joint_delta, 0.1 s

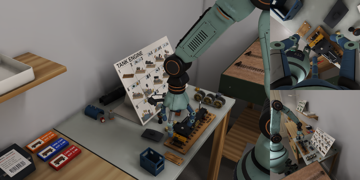R joints 15 1 134 6 37 78, 289 -78 116, -1 3 -100, -14 -99 -2, 93, tips 0 -55 147, 47 27 147, -47 27 147. Torso joints 243. Base. Camera 212 699 744, 24 -82 -52, -96 -26 -3

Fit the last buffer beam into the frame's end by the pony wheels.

R536499463517555290501t500500500i500501500m499500500 B500500500
